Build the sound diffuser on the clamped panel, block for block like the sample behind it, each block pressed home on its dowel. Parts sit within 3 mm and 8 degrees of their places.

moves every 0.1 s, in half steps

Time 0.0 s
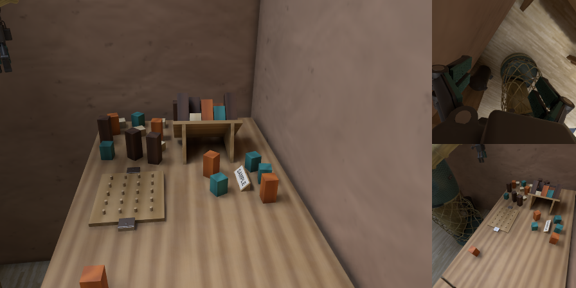C528 R316583540500600500550500413112e398501456

hold
hold
R503502502503502499500
R510506506504504498500
R519512511506506497500e499486493
R526516515511508497500e498478487
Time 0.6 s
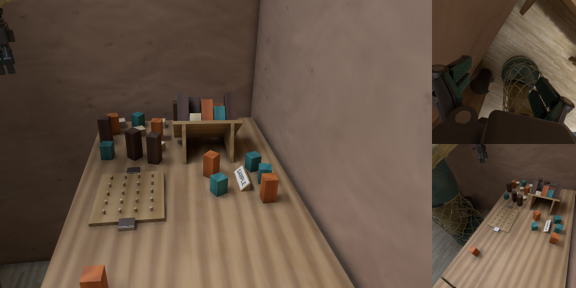C528 R319585542502600504547503412112e398499456

R533518519515510495500e497474485
R541518521517510494500e497472482
R548520521518510492500e498468478
R556520523521512491500e496460475
R565518523525512493500e495458472
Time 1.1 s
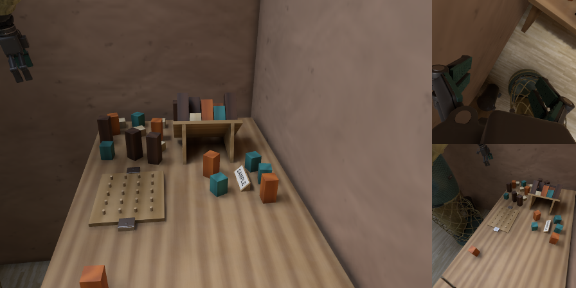C528 R330589547508598518539514409112e398491451

R572516523526512494500e496454466
R580512518526512494500e493450464
R584508514528510495500e491448460
R587502508528506495500e489444455
R590498500527504497500e486442453
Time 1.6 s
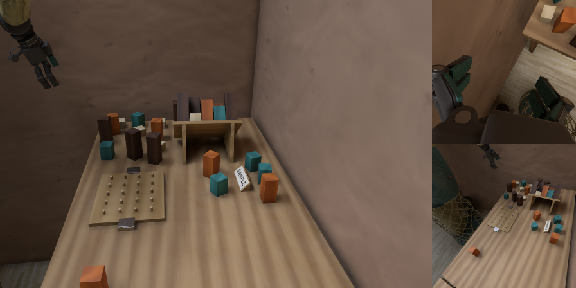C528 R351593552515590541532535412112e396478440

R592492492525504500500e482440451
R592488481524500502500e481440445
R591484469521498503500e477440443
R589484456519496504500e473440443
R587482444513494505500e468440443
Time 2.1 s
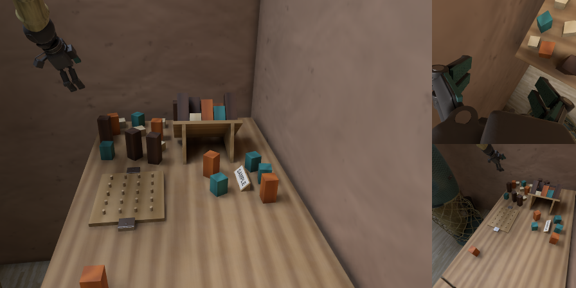C528 R378589544512579560531554422112e391463426

R584482426508494507500e465440441
R581480410502494508500e457440441
R578484395495494509500e451440445
R575486384489494507500e444442452
R570488377484496507500e440446459
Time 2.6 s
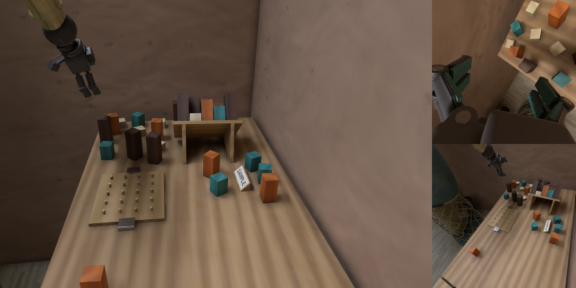C528 R399585518502580559531556423112e382448409

R567490366478498506500e438448463
R562486363476502505500e441454466
R557488364473504503500e443460475
R553488367471506502500e446464478
R546486367471508502500e446468481
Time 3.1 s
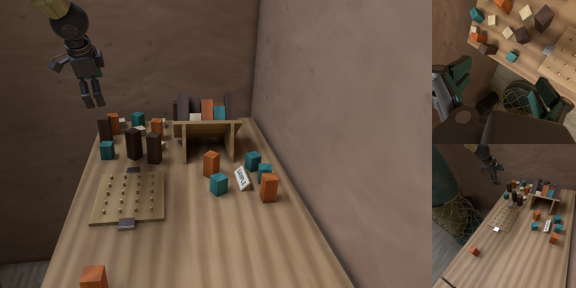C528 R415582480499591540527539412112e369437397

R541482367471508502500e448472482
R536480368471510502500e452474484
R529480376471512502500e455478486
R525480383472512500500e459482488
R521480395475510500500e462484490
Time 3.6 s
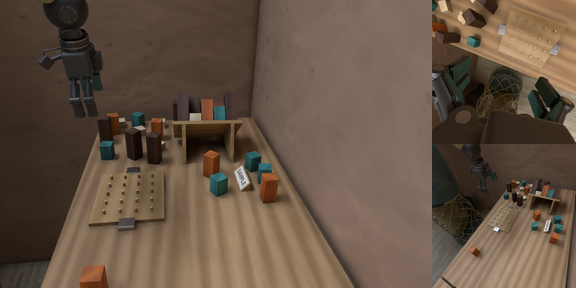C528 R423576446500598517517517403112e358431389

R516478403477510501500e467486493
R512480415481510501500e471488495
R508484429484510500500e477490496
R506488446487508499500e482494499
R505488459488506500500e486496501
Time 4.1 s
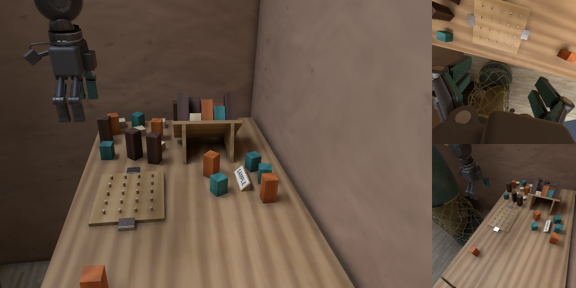C528 R425572425500600503508503400112e351428385

R502492476e491498504
R501496489496502500500e495498504
hold
R501500503
hold
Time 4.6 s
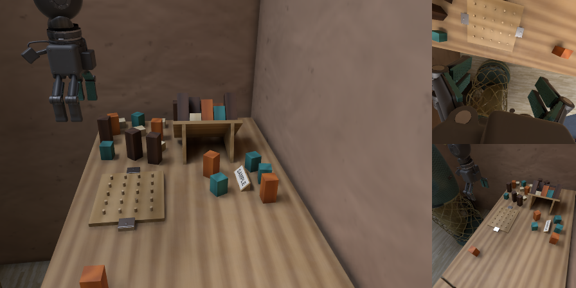C528 R426571422500600500506500400112e350428385

hold
B503500501
B514500507
B529500515
B539501521
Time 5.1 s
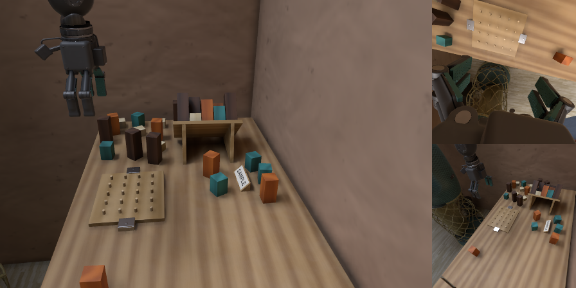C528 R432571431500600500509500400112e356428390

B541501522
B533501516
B517500507
hold
hold
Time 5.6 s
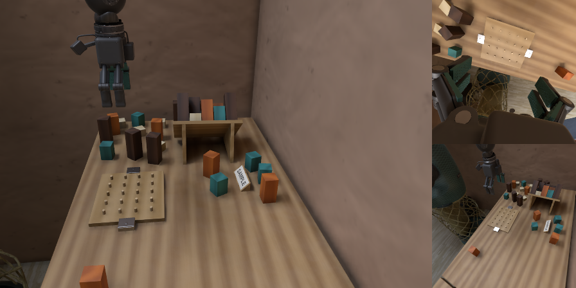C528 R441571443500600500513500401112e369428401

hold
hold
hold
hold
R499510527500500500460
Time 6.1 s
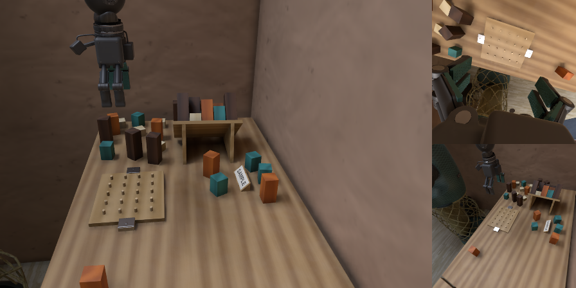C528 R441571444500600500513500401112e369428401

R501524558500500500460
R504536585500500500460
R503540600500502500461
R502540605
R502542605
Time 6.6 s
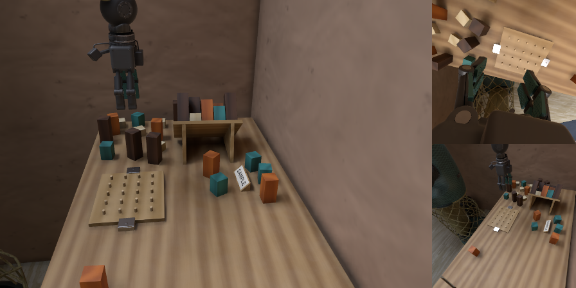C528 R442581468500600499512499401071e376433420

R504544606
R504542606503502499500
R502542605
R501542604503502499500
R502542605
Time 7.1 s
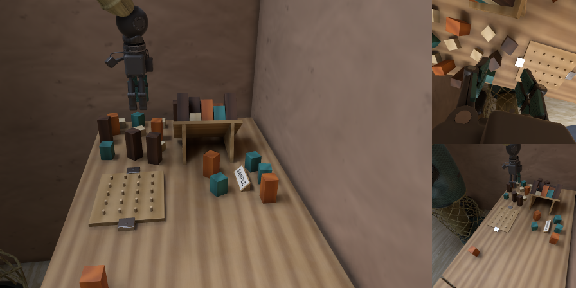C528 R443593496500600500511500401062e382444442

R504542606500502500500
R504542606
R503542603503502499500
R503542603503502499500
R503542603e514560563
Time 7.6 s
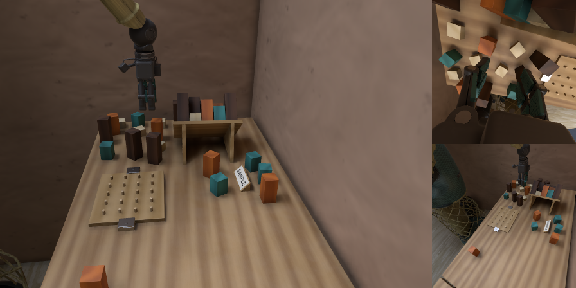C528 R444604524499600500509500400062e385459463

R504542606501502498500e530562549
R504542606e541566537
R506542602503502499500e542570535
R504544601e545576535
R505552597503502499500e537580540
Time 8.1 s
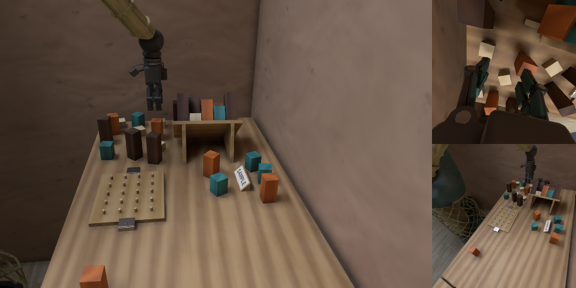C528 R445616552500600499508499400062e394478475

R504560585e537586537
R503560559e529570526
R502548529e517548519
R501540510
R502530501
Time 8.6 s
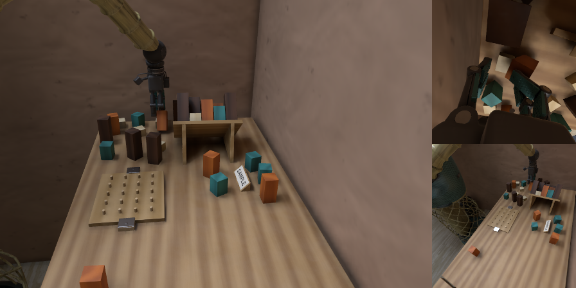C528 R446628564500600499507499400055e399494483

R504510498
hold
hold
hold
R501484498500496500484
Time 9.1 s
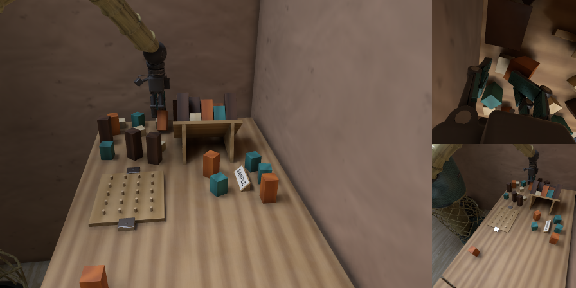C528 R446628564500600500508500400055e400494482

R502466497500488500500
R502464497500478500500
R501476498500470500500
R502488501500466500500
R502492501500466500500
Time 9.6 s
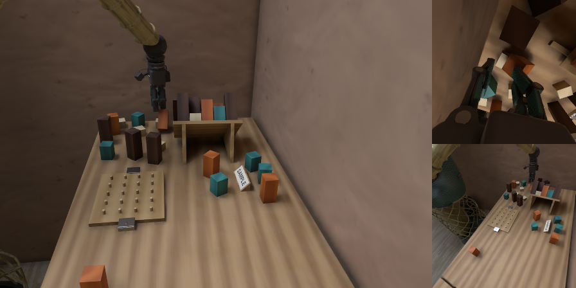C528 R446622563500600500529500404045e402491479

R501494498500470500500
R501496498500474500500
R500500500500478500500
R500500500500478500500
R500500500500478500500
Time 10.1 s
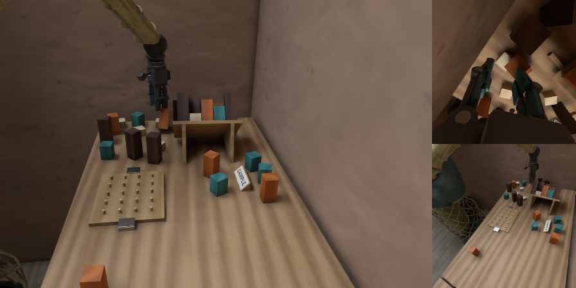C528 R446621563500600500553500415047e405491476

R501500498500478500500
R500502500500478500500
R500502500500480500500
R500504500500480500500
R501504498500478500500
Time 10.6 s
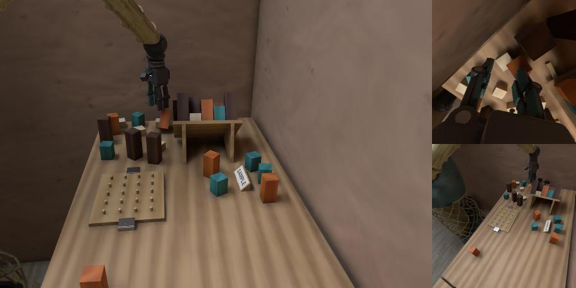C528 R446620563500600500567500426047e407492475

R501504498500478500500e518508489
R501504498500478500500
R500506500500478500500
R498506499500480500500
R498506499500480500500
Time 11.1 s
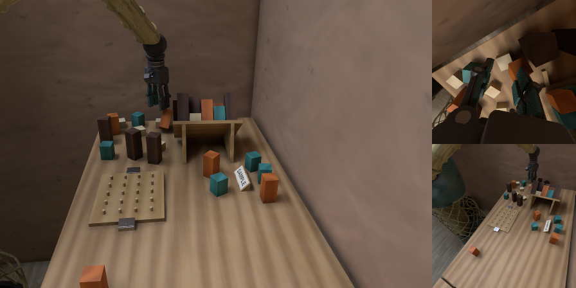C528 R446621563501600500582499443048e410493473

R501506498501478503500
R501508498501474503500
R501510498500470500500
R498512499500466500500
R500510500500466500500
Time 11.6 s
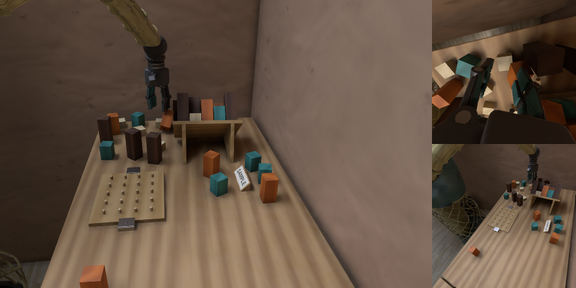C528 R446622563501600500594500465048e413495471

R503506499500468500500
R501508498500466500500
R500512500500466500500
R500516500500466500500
R499520502500470500500
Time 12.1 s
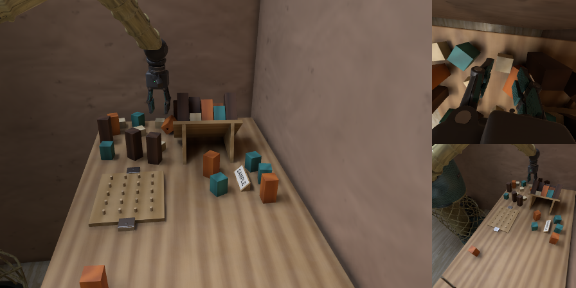C528 R447625563500600500600500496048e417499469

R500524500500478500500
R500518500500488500500
hold
hold
hold
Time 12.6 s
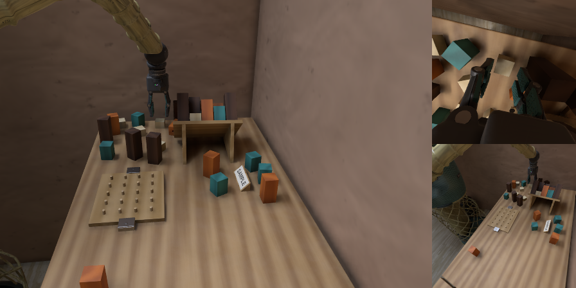C528 R446628563500600500600500507048e419502469

hold
R499518502e506514501
R496534502500502500500
R496542502
R499536502
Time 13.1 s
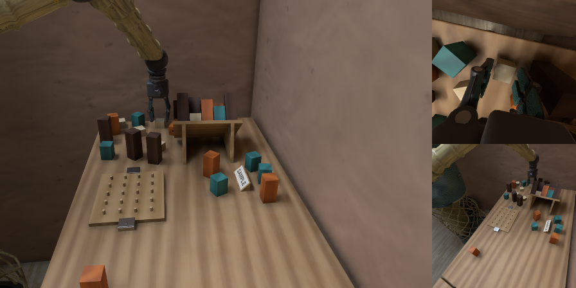C528 R446635564500600500600500506048e420506470

R498526499
R498516499
R500506500
hold
R500498500500500500460
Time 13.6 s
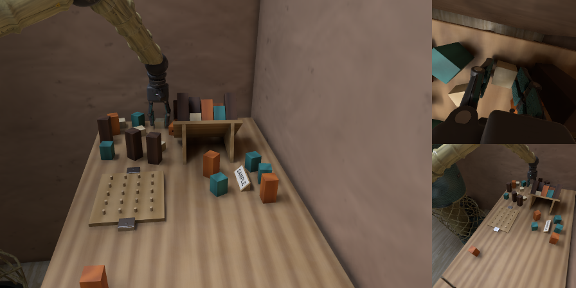C528 R446638564500600500600500506047e420508471

R500500500500500500460
R500500500500500500460
R500500500500500500490
R500496500500500500490
R500472500500500500490
R498440499
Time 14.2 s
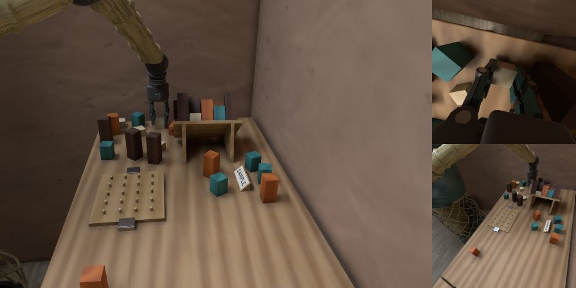C528 R446636564500600500600500506037e420507471

R498412499
R499396497e492442470
R500392491e494438462
R502398476499502502500e494436458
R505416447500510500500e497430445
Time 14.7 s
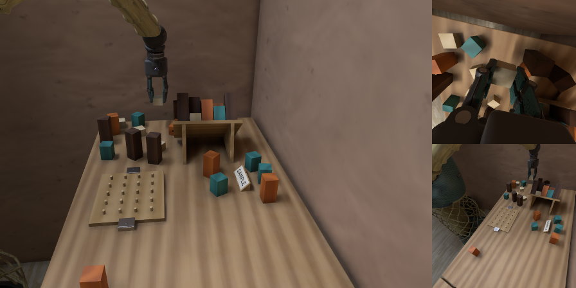C528 R446610561500600500600500505037e417490462

R506440421500518500500
R510466402499526502500
R511486391499532502500
R511498391499536502500
R509500395499538502500
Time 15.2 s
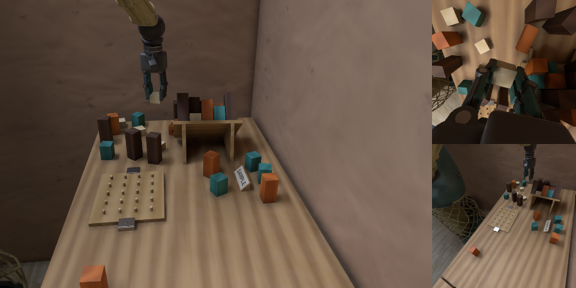C528 R449601536500600501598500480037e416472444

R509500399497538501500
R511500400497536501500e490460448
R511500405497536501500e492464449
R510500406500538500500e488466452
R509500408500536500500
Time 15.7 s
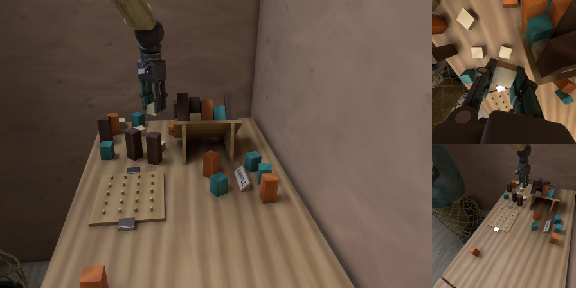C528 R451601509500600501585500448037e414461430

R507498407499536502500
R509498408497536501500
R510500409498538499500
R509500408498538499500
R508498405499536502500
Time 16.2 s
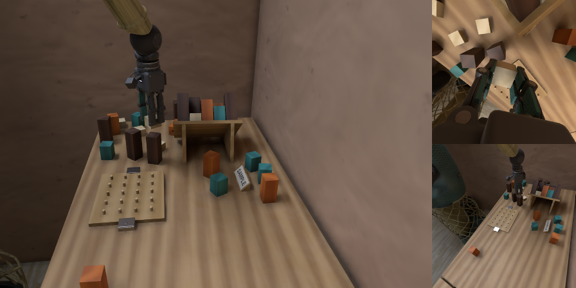C528 R454601484500600501562500422037e409453419

R510500402499536502500
R511500400499536502500e488480456
R510498398498536499500e486480453
R509500395498536499500
R509508392498534499500
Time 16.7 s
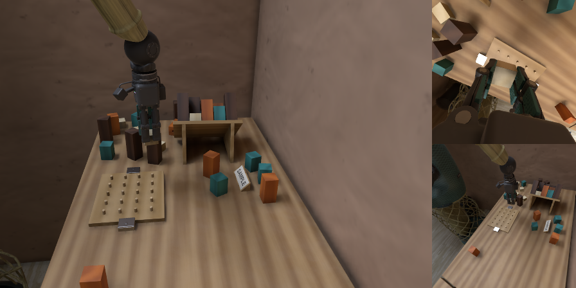C528 R456601456500600501532501405037e405448405

R511520396500532500500
R509546411497522501500
R506572432497512501500
R505594464
R502600488
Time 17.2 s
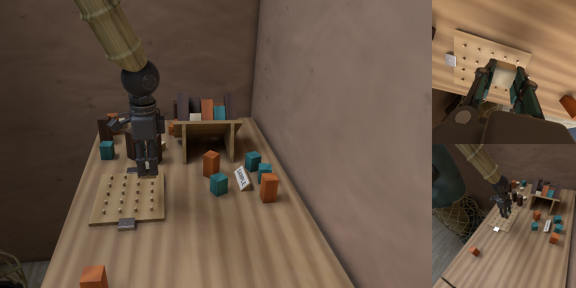C528 R459613436500600500515500401037e413453402

R498582499
R497558501
R497528501
hold
hold
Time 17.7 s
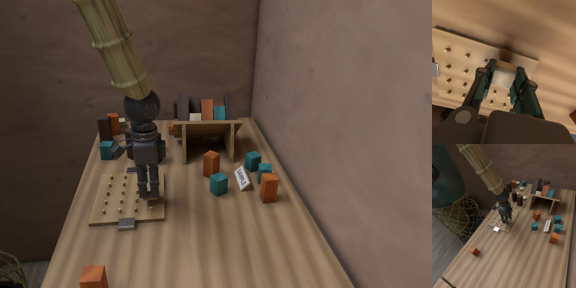C528 R458630435500600500515500401037e420461408

hold
hold
hold
R501498503
hold
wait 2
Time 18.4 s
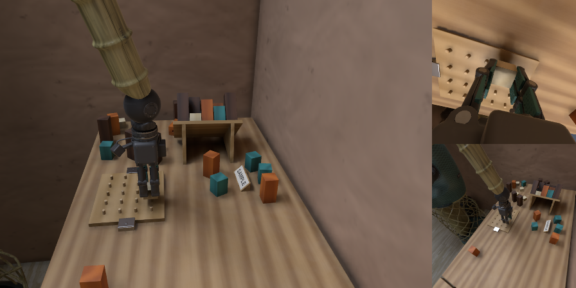C528 R459630436500600500515500401037e420461409

R501504503
R502510504
R501514503
R500518500
R500520500
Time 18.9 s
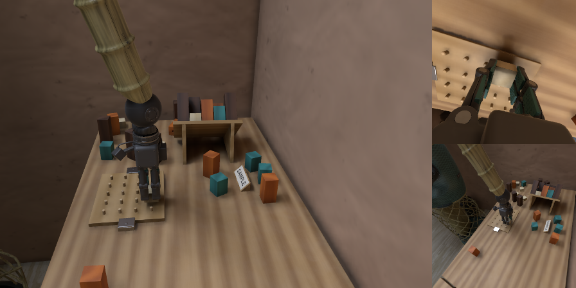C528 R459632436500600500515500401037e422463410

R499522502
R499518502
R500514500
R500516500
hold
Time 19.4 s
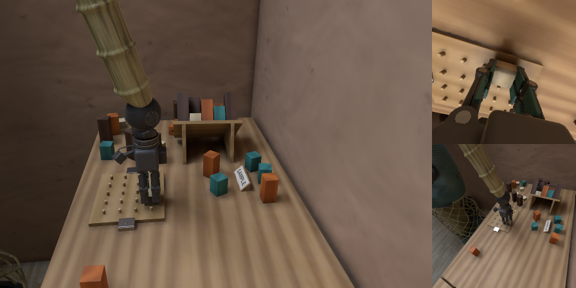C528 R459635436500600500515500401037e424466412

R500508500
R500498500
R500496500
hold
R499494502
hold
